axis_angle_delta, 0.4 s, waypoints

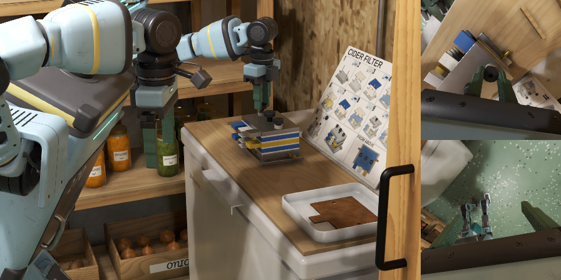R 354 -247 302, 0 0 -100, 0 -100 0, 110. L 452 522 139, -1 0 -100, 51 86 0, 26. Base. Camera 648 -1357 748, -17 92 -35, 98 17 -3

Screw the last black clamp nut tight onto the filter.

left position: 0.0 0.1 -0.3; rotation: 0.00 0.00 -1.00 12.0; gripper: 0.0
base: 0.0 0.0 0.0
